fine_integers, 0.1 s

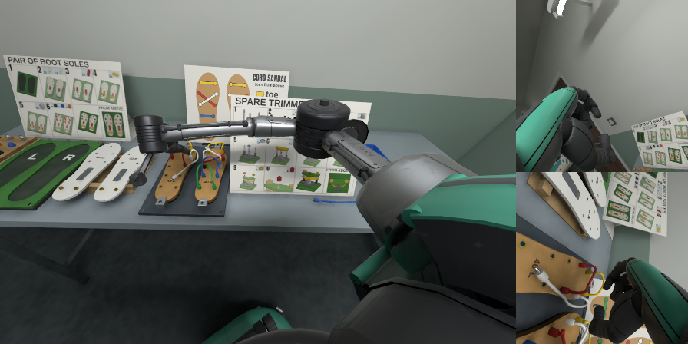R 629 -75 108, 34 -60 -73, 86 50 0, 15, tips 17 26 106, 17 69 107, 6 43 74, -10 40 66, -21 39 59. L 476 232 586, 76 0 -66, -66 0 -76, 15, tips 17 -25 107, 17 -68 108, 7 -43 75, -10 -40 66, -21 -39 60. Base. Head -30 38. Camera 126 -44 456, 60 -40 -70, -50 -86 6
62885,-7452,10833,12149,21178,-4886,1500,1704,2586,10640,1707,6853,10749,603,4319,7445,-989,4006,6572,-2120,3931,5922,47597,23154,58556,-17137,17113,-7787,1519,1714,-2549,10656,1720,-6808,10771,653,-4328,7450,-991,-4011,6613,-2137,-3946,5953,0,0,0,-5308,6690

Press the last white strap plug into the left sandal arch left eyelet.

62479,-7248,10262,12764,21926,-4270,1476,1663,2571,10677,1694,6853,10741,600,4321,7458,-998,4052,6539,-2037,3934,5903,47586,23174,58556,-17137,17113,-7788,1534,1680,-2528,10661,1671,-6813,10764,652,-4329,7461,-996,-4027,6557,-2118,-3947,5957,4,-4,-1,-5306,6687
